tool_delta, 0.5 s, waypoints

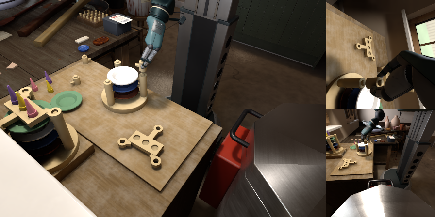R -44 392 624, -42 91 0, 0 0 -100, 11, tips 15 29 124, 15 67 125, 7 44 70. Camera 1294, 4 70 72, 100 -5 0

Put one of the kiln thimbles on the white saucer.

R510498518503502498489t500503499i500497499m500500500
